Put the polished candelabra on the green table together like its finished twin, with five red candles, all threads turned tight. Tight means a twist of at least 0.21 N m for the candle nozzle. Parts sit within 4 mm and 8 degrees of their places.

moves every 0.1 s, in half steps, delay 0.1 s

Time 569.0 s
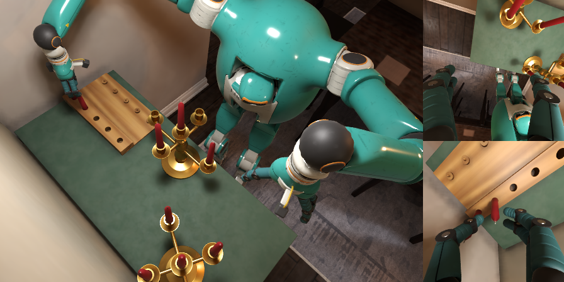C561 R398716411500600500525500403034t500474645i512525646m488525646e438627465 L551643294500600500414500552126t500575645i512426647m488426647e617617308

R500522500
hold
hold
hold
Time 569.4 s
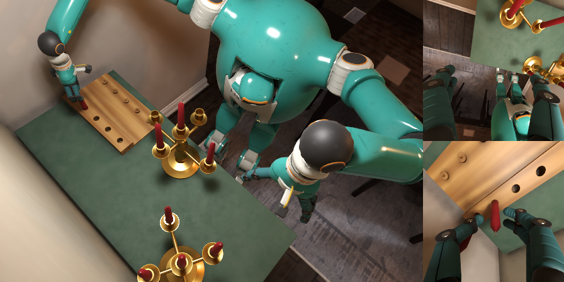C561 R398720411500600500525500403034t500474645i512525646m488525646e438627465 L551643294500600500414500552126t500575645i512426647m488426647e617617308

Rt500504500i500496500m500495500
hold
Rt500504500i500496500
Rt500504500i500496500m500495500
Rt500504500i500496500
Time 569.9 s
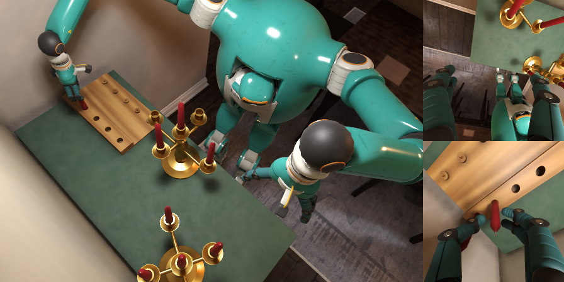C561 R398720411500600500525500403025t500479645i512521646m488520646e438627465 L551643294500600500414500552126t500575645i512426647m488426647e617617308

Rt500504500i500496500m500495500
Rt500504500i500496500m500495500
Rt500504500i500496500m500495500
Rt500504500i500496500m500495500
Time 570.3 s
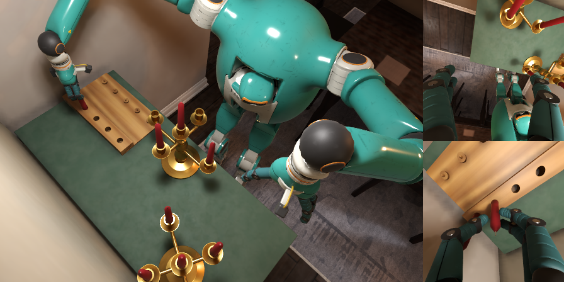C561 R398720411500600500525500403016t500483645i512517646m488515646e438627465 L551643294500600500414500552126t500575645i512426647m488426647e617617308

Rt500504500i500496500m500495500
Rt500502500i500496500m500499500
Rt500499500i500496500
Rt500501500i500499500m500498500
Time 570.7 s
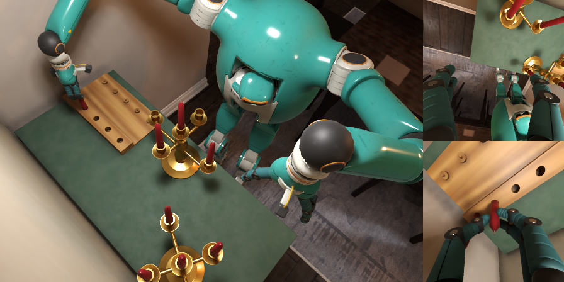C561 R398720411500600500525500403010t500485646i512512647m488512647e438627465 L551643294500600500414500552126t500575645i512426647m488426647e617617308

Rt500506498i500498499m500495498
Rt500510496i500496498m500493497
hold
R500488500t500508497i500495498m500493498
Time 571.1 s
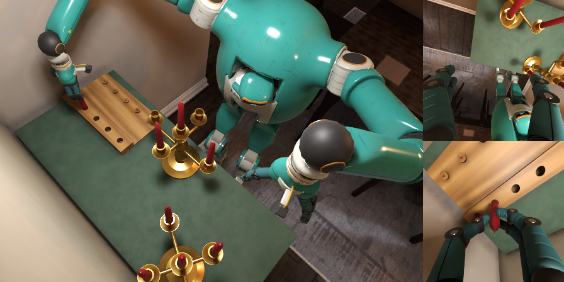C561 R398720411500600500525500403007t500487645i512512646m488511646e438627465 L551643294500600500414500552126t500575645i512426647m488426647e617617308

R500468500i500494498
R500456500
R500456500m500493497
R498466499t500508497
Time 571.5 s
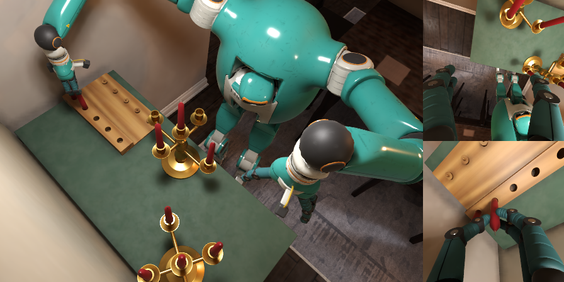C561 R398712411500600500525500403007t500487645i512512646m488510647e439626468 L551643294500600500414500552126t500575645i512426647m488426647e617617308

hold
R500496500m500493497
Rt500509496
R500500500i500494497
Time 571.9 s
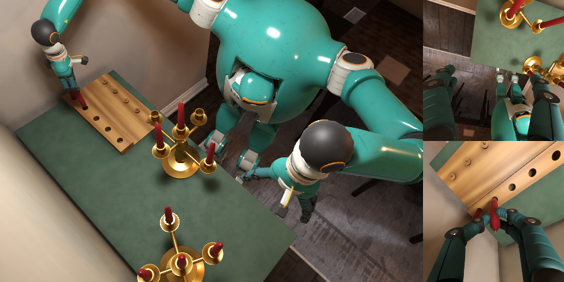C561 R398710411500600500525500403007t500487645i512512646m488510647e439625468 L551643294500600500414500552126t500575645i512426647m488426647e617617308

R508494496500494500500i500493497m500492497
R521480491500486500500
R541462482500478500500
R564448473500472500500
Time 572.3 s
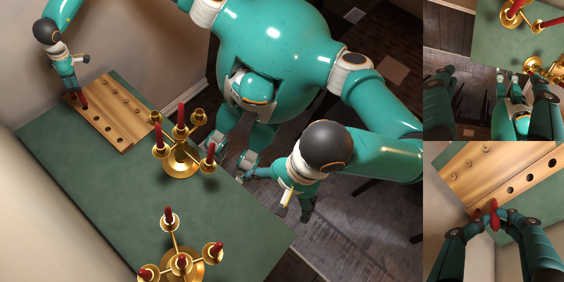C561 R403705409500600500535500406006t500487645i512512646m488510647e440624470 L551643294500600500414500552126t500575645i512426647m488426647e617617308

R580440470500470500500
R585440470500468497500t500510496
R587444471500468497500
R588448472501468498500
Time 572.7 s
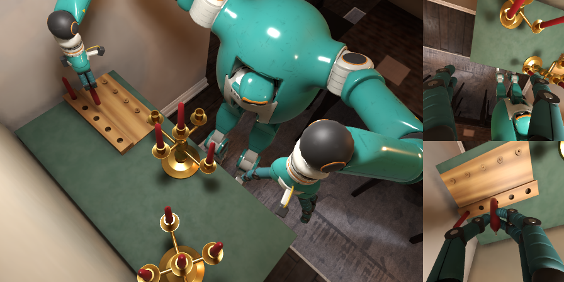C561 R421693402500600500556500417006t500488645i512512646m488510647e442622474 L551643294500600500414500552126t500575645i512426647m488426647e617617308

R591450472501466498500
R593450471500464497500e502482486
R591452472500464497500e500480479
R591454472501464498500e498478472
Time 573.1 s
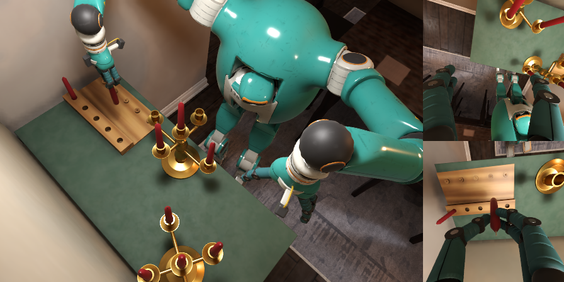C561 R441681396500600500576500435006t500488645i512512646m488510647e442619471 L551643294500600500414500552126t500575645i512426647m488426647e617617308

R593458471501464498500e498474462
R592456465500462497500e499470452
R587458461501462498500
R584462456501464498500
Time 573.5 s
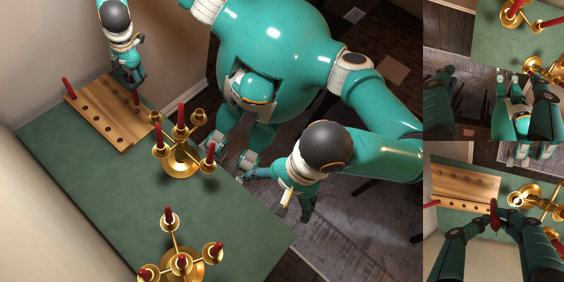C561 R461672389500600501591500459006t500488645i512512646m488510647e442613461 L551643294500600500414500552126t500575645i512426647m488426647e617617308

R571474455500472497500
R549492463500482497500
R528502476500490497500
hold
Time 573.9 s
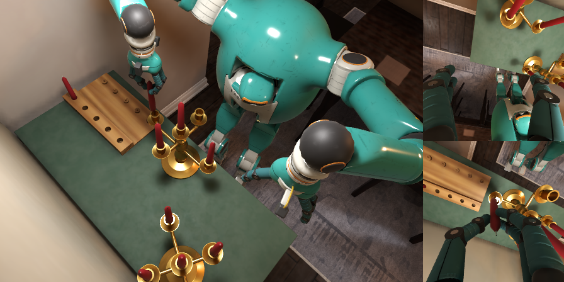C561 R473669381501600501597500474006t500488645i512512646m488510647e442608449 L551643294500600500414500552126t500575645i512426647m488426647e617617308

hold
R499500502500500500500
R500500500
R498502499
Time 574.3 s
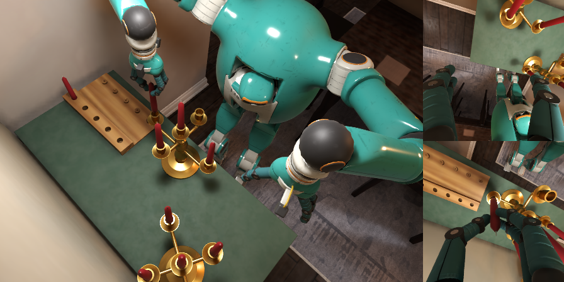C561 R474669381501600501597499474006t500488645i512512646m488510647e442608449 L551643294500600500414500552126t500575645i512426647m488426647e617617308

R498508499497500500500
R498510499
R498510499498500499500
R500512500
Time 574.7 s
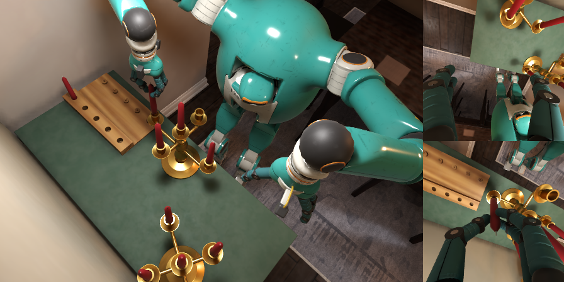C561 R473671381501600500597499474006t500488645i512512646m488510647e442609449 L551643294500600500414500552126t500575645i512426647m488426647e617617308

R500512500m500491496
R500510500
R500510500
R500512500
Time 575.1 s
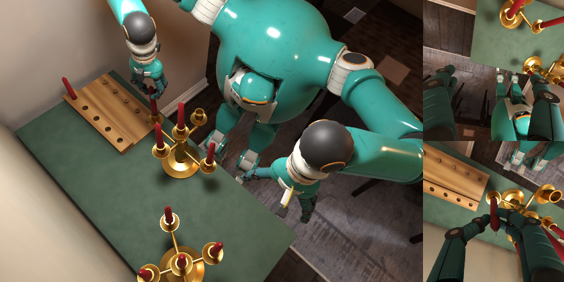C561 R473674381501600500597499474006t500488645i512512646m488510647e441610449 L551643294500600500414500552126t500575645i512426647m488426647e617617308

R500512500
R500510500
R500510500
R500510500
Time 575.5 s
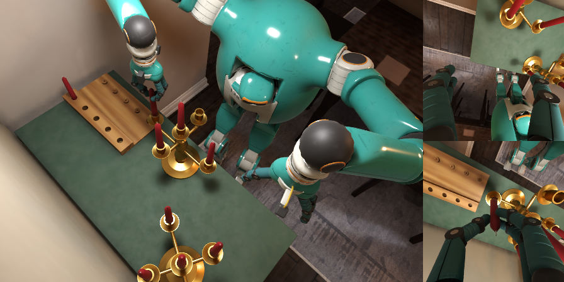C561 R473676381501600500597499474006t500488645i512512646m488510647e441611448 L551643294500600500414500552126t500575645i512426647m488426647e617617308

R500512500
R500512500
R502510501
R502508501
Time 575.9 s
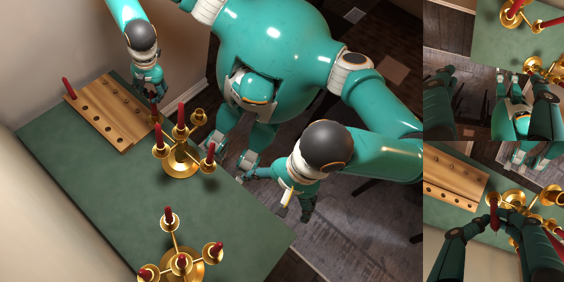C561 R473679381501600500597499474006t500488645i512512646m488510647e441611448 L551643294500600500414500552126t500575645i512426647m488426647e617617308

R500506500
hold
hold
R500500500
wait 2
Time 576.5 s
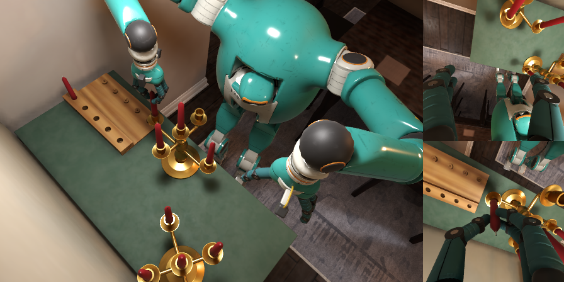C561 R473679381501600500597499474006t500488645i512511646m488510646e441611448 L551643294500600500414500552126t500575645i512426647m488426647e617617308

hold
Rt500508497i500494498m500493497
Rt500503499i500498499m500497499
Rt500499500i500501500m500501500
Rt500498500i500502500m500502500
Rt500497500i500503500m500503500
Rt500496500i500504500m500504500
Rt500489500i500512500m500513500
Ri500510500
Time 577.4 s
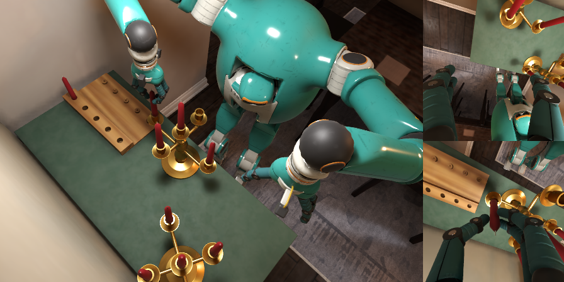C561 R473679381501600500597499474015t500483645i512516646m488515647e441611448 L551643294500600500414500552126t500575645i512426647m488426647e617617308

hold
hold
R500498500m500501500
R498480499
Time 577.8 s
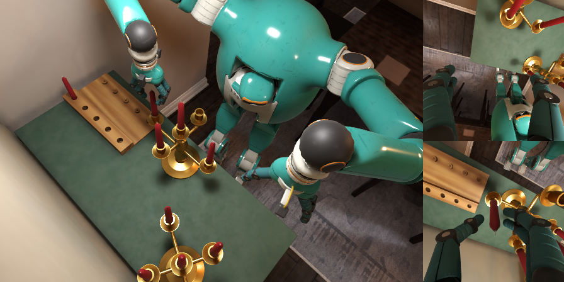C561 R473679381501600500597499474033t500474645i512525646m488525647e441611448 L551643294500600500414500552126t500575645i512426647m488426647e617617308

R498458499
R497442500500498500500
R493438502500496500500
R475450511500492500500
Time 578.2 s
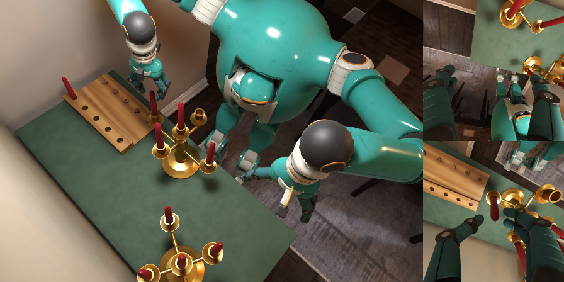C561 R473671381501600500597498475034t500474645i512525646m488525647e441610449 L551643294500600500414500552126t500575645i512426647m488426647e617617308

R455470520500490500500
R432496532500488500500
R415518539502486501500
R410534542502486501500
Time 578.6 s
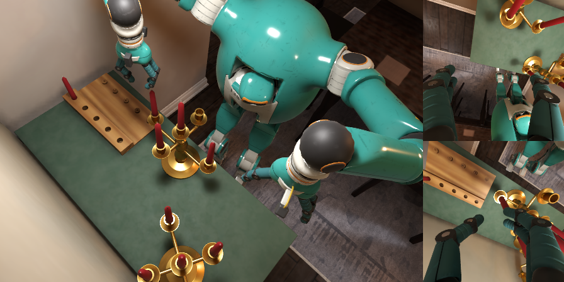C561 R461665386502600499599498483034t500474645i512525646m488525647e441613460 L551643294500600500414500552126t500575645i512426647m488426647e617617308

R413542542500488500500
R416548542500490500500
R417550540500490503500
R417552540500490503500
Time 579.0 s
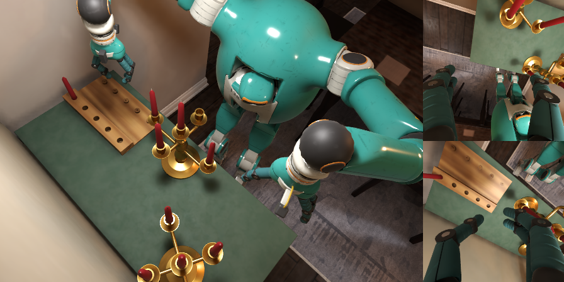C561 R442674395502600500600498492034t500474645i512525646m488525647e442619471 L551643294500600500414500552126t500575645i512426647m488426647e617617308

R417552540499490502500
R417552540499492502500
R417552540502492501500
R415550539502492501500
